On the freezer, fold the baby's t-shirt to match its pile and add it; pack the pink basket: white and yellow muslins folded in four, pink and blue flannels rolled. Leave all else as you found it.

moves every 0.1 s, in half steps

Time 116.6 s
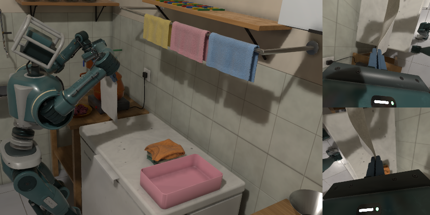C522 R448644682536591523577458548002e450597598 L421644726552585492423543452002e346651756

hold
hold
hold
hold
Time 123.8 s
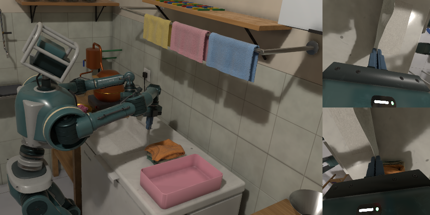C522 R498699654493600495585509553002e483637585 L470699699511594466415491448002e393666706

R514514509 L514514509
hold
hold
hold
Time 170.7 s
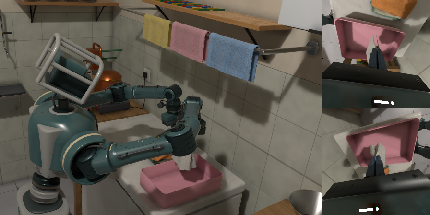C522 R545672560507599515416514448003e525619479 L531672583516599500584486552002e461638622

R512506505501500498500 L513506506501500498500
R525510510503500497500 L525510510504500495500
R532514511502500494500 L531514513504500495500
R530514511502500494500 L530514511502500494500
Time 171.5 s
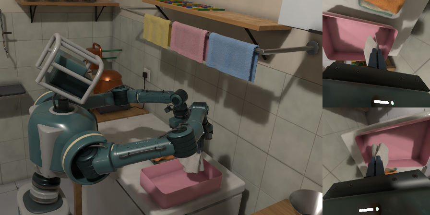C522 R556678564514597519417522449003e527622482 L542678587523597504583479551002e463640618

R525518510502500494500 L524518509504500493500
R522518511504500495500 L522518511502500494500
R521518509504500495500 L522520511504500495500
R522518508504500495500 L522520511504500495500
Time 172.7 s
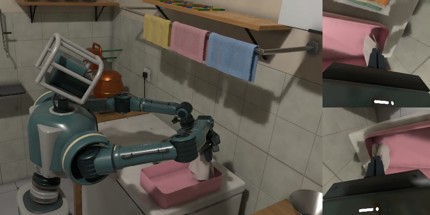C522 R569692571523594525420533450003e529630488 L555692594532594510580467549002e466647612

R517528511501500498500 L515530510
R516530508 L515528507503500497500
R512528507501500496500 L512528507
R508528506 L509528508
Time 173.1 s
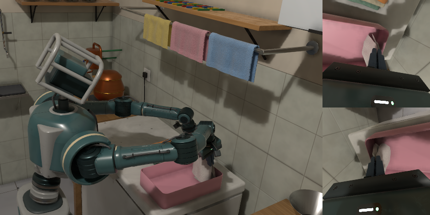C522 R572699573525593526421535450003e530634491 L558699596534594511580466549002e467651610

R505526504503500497500 L505528504501500496500
R501528498 L501528498
R494528495503502497500 L494526495503500497500e494506513
R489526491504502495500e502502488 L488524493503500497500
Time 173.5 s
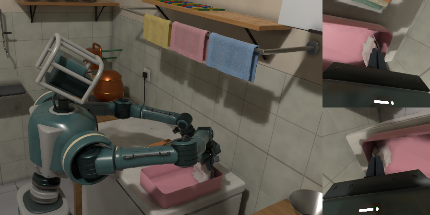C522 R572705572527592527421538451003e530637490 L558705595536592512579463549002e466653611

R483526489504500495500e501500486 L484526492504500495500
R480524489e500498484 L480526489
R480524489503500497500e500500482 L480526489501500496500
R482522488504500495500e501506480 L480524489502500494500
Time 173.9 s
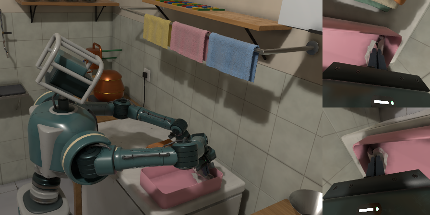C522 R568710570529591529422540452003e530636487 L554710593539591513578460548002e464656616

R482522488502500494500e499504479 L480522489505498494500
R482522488504500493500 L479520488505500494500
R480520486504500493500 L479520488504500495500
R477520487505500494500 L479520488502500494500
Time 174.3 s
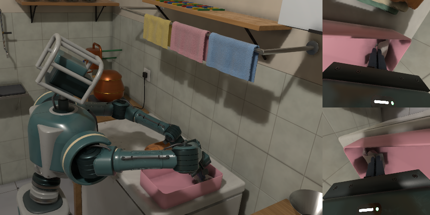C522 R563715567534588532425546453003e530638483 L549715590543589517576454547002e462658620

R477518487505500494500e501516477 L477518487504500493500
R477518487505500494500e500526474 L477516487505500494500
R479516485504500493500e500536472 L477516487505500494500
R479516485504502493500e499536470 L477516487505500491500
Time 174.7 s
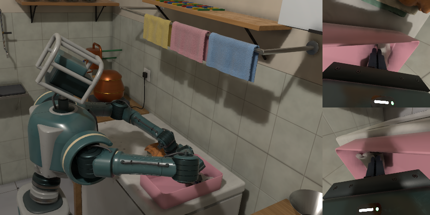C522 R558719564539585535427551455003e531643477 L544719587548585519573449545002e460660623

R477514487506502492500e497536472 L476516485505500491500
R477514487506500492500e496540471 L476514485505500494500e496504505
R477512484505500491500e494538469 L476512485505500494500e493508505
R477512484505500491500e493536474 L477512487505498494500e495512503
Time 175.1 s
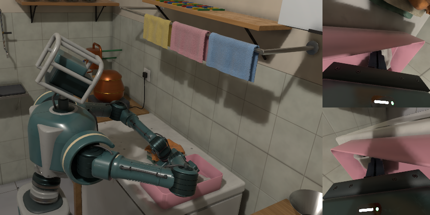C522 R553722561544581538431558457003e530651470 L539722584553582522570443543002e458662624

R486508491e494522482 L485508493504498495500e497504503
Le499500502
L500500500
L500500500500500500500
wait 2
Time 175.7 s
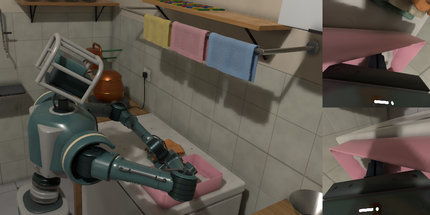C522 R552722560545580539431559457003e529654468 L537722583554581524569441543002e458663625

R497500497499500502500 L498498499499500502500
R494498495497500503500e498506496 L494498498497500503500
R492498494496502505500e498510493 L491496495497500503500
R491498495498502506500e498508496 L491498495498500506500
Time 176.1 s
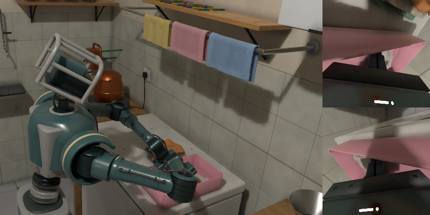C522 R551722559543582537430557457003e529655468 L536722582553582522570443543002e458663625

R491498495498500506500e498506496 L490498497498500506500
R491498495497500503500e500498497 L491498495497500503500
R492500494497500503500e500496497 L491498495497500503500
R491500495497500503500 L491498495496500505500
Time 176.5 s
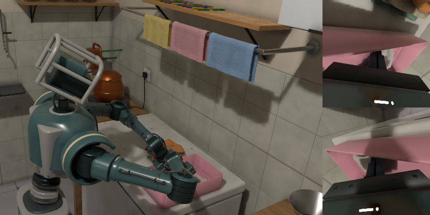C522 R549722558541584535428553456003e528655467 L534721581550584520572447545002e458662625

R489500494496500505500 L491500495496500505500
R489500494496500505500 L489502494499500504500
R491500492497500503500 L489502494499500504500
R491502492499502504500 L489500494496500505500
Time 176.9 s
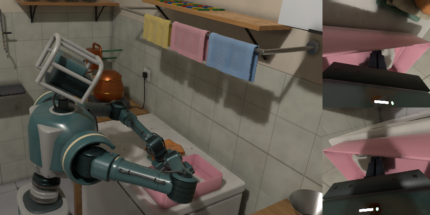C522 R547722557538586533427550454003e528654466 L532721580547586519574450545002e458662626

R489502494498502506500 L489502494496500505500
R488504493496500505500 L488504493499500504500
R488504493496500505500 L488504493499500504500
R489504491 L488504493497498503500
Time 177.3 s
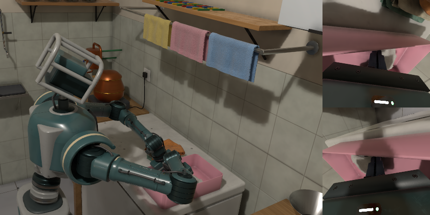C522 R544722555535588531424546454003e528654466 L530722578544588517575453546002e457663626

R494502495499500502500 L493502496497498503500
hold
R500500500
hold
R502498501 L502498501
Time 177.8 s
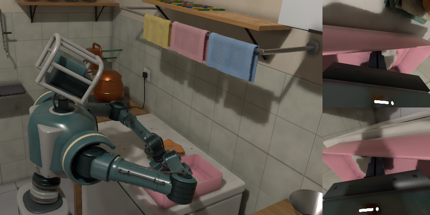C522 R543722555534589531424545453003e528654466 L529722578543589516576455547002e457663626

R509488505499500502500 L508488506
R515478510 L515478510499500502500
R517472511499500502500 L518472512
R520470511499500502500 L520472511500500503500
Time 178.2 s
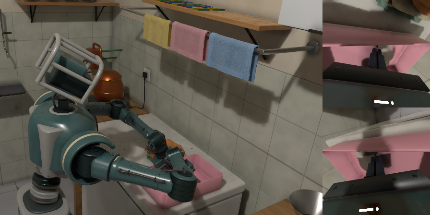C522 R546719556533589530424544453003e529653467 L531718580542589516576456548002e458661626

R520470511499500504500 L521472512500500503500
R520472511 L518474512497500503500
R518474512499500502500e504482514 L518474512
R518474512 L520472514499500502500
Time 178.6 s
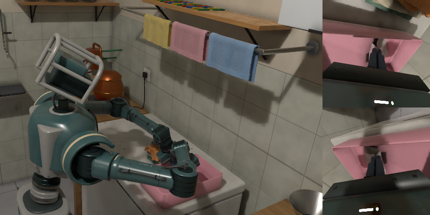C522 R550712559531590530423542452003e529649469 L536712582541590515577458548002e459658625

R521472512499500502500 L520474511500502503500
R521474512497500503500 L520474511500500503500
R521474512 L521474512497500503500
R518472512499500502500 L520474514497500503500
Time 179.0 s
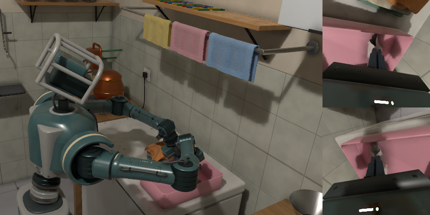C522 R554706562529591528422540451003e530647473 L540706585539591514578460548002e460655624

R520472511497500503500 L521472512
R521472512497500503500 L521472512500500503500
R521472512 L521472512499500504500
R521472512500500503500 L521472512497500503500e507478488
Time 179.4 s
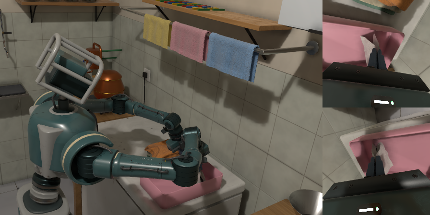C522 R559700565527592527422538451003e531645476 L545700588536592513579462548002e462652621

R520474514499500504500 L520474514
R523476513 L520476514499500502500
R523478513499502502500 L523478513497500503500
R523478513497502503500 L524480515497500503500
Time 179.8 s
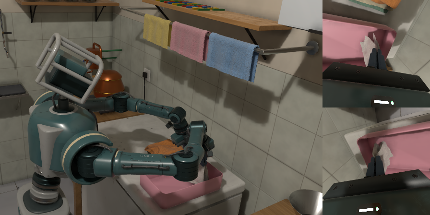C522 R564695567525593526420535451003e531642481 L549695591535593511580464549002e463649618

R524482515 L524482515
R524486518 L524484515
R526486516 L527486514
R527486517 L527486517
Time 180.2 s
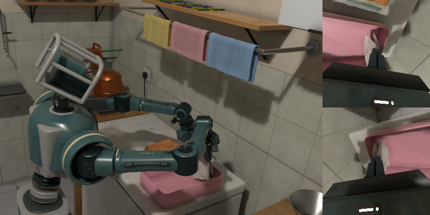C522 R569691571524594525420534451003e531641487 L555691594534593511580465549002e466647613

R529488519 L530488517
R527490517 L530490517
R516494508 L517494511
R505498504 L505498504
